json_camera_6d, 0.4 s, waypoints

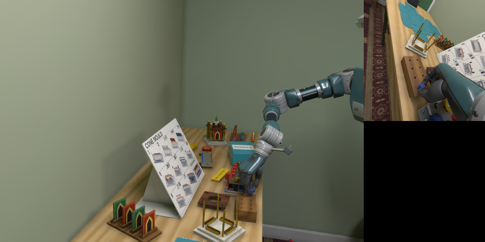R 264 264 1270, -3 97 24, -83 11 -54, 2, tips 15 34 124, 16 59 125, 6 45 65, -10 42 58, -22 41 52. Base. Camera 617, 3 -97 -24
{"arm": {"position": [0.264, 0.264, 1.270], "rotation": [0.556, 0.214, -0.803, -0.831, 0.113, -0.545], "gripper": 0.002, "thumb": [0.015, 0.034, 0.124], "index": [0.016, 0.059, 0.125], "middle": [0.006, 0.045, 0.065], "ring": [-0.010, 0.042, 0.058], "little": [-0.022, 0.041, 0.052]}, "base": [0.000, 0.000, 0.000]}

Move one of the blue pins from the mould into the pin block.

{"arm": {"position": [0.264, 0.272, 1.272], "rotation": [0.556, 0.215, -0.803, -0.831, 0.113, -0.545], "gripper": 0.000, "thumb": [0.016, 0.034, 0.124], "index": [0.016, 0.058, 0.125], "middle": [0.006, 0.045, 0.065], "ring": [-0.010, 0.042, 0.058], "little": [-0.021, 0.041, 0.052]}, "base": [0.000, 0.000, 0.000]}
